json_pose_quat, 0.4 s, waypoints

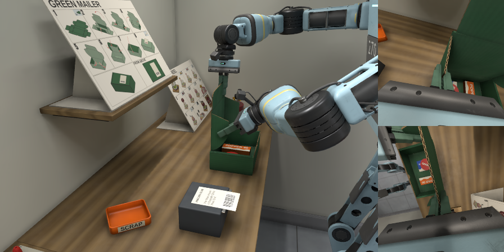R 548 -89 989, 1 14 -99, 100 0 1, 2. L 510 79 893, 81 -2 -58, -2 -100 1, 2. Base. Camera 325 967 1286, 30 -88 -38, -95 -32 -2
{"right": {"position": [0.548, -0.089, 0.989], "rotation": [0.047, -0.703, -0.707, -0.053], "gripper": 0.002}, "left": {"position": [0.510, 0.079, 0.893], "rotation": [0.007, 0.890, -0.006, 0.456], "gripper": 0.002}, "base": [0.000, 0.000, 0.000]}

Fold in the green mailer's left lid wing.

{"right": {"position": [0.550, -0.096, 1.025], "rotation": [0.047, -0.705, -0.706, -0.053], "gripper": 0.039}, "left": {"position": [0.511, 0.081, 0.892], "rotation": [0.006, 0.887, -0.001, 0.461], "gripper": 0.000}}
